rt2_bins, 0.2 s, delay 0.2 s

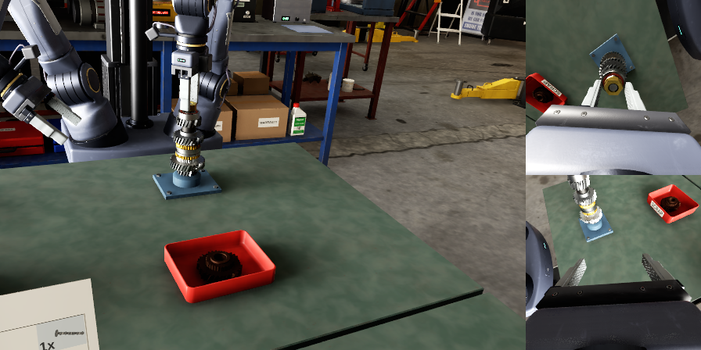R 439 -259 966, 27 72 -64, 94 -35 0, 105. L 452 4 1015, 0 0 -100, -78 62 0, 43. Base. Camera 1486 -346 1362, -79 43 -43, 43 90 10

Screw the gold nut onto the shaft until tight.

0 128 128 128 128 128 128 12 127 128 128 129 127 219 155 128 128 128
